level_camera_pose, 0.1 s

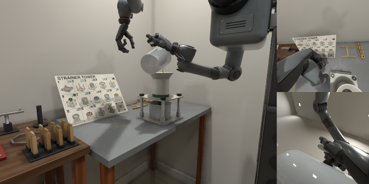R 33 -107 843, -92 29 26, -35 -91 -23, 0, tips 68 96 78, 25 44 62, 6 43 53, -14 42 48. L -52 -112 970, 54 84 10, 83 -51 -21, 26, tips 17 -25 123, 25 -67 125, 6 -68 124, -13 -40 66. Base. Camera 312, 0 15 99, 100 0 0
R508473461408529526465409477000t500500500i500500500m500500500r500500500 L487472493554584510583449479026t500500500i500500500m500500500r500500500 B500500500

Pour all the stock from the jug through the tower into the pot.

R509473461407528525466408478000t499500501i500501498m500504499r500502499 Li500499500
